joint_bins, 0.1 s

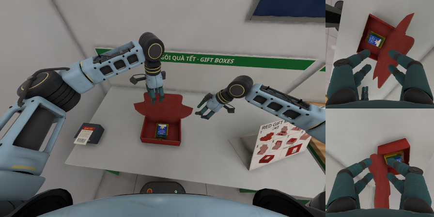R joints 65 66 -72 113 86 -68 -111, 472 -205 245, 18 34 -92, -91 42 -3, 29, tips 19 -23 131, 19 23 131, -19 23 131, -19 -23 131. L joints 89 18 -79 84 88 -101 -95, 490 36 339, -1 0 -100, 94 34 -1, 36, tips 19 25 132, 19 -27 131, -19 -27 131, -19 27 131. Torso joints 817. Base. Head 0 52. Camera 129 -1 710, 61 0 -79, 0 -100 0

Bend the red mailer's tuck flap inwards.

127 125 130 121 133 130 110 68 128 128 128 128 128 128 128 128 128 128 128 128 129 118 127 111 126 129 103 59 128 127 128 128 129 128 128 129 128 128 127 128 128 128 128 128 128 128
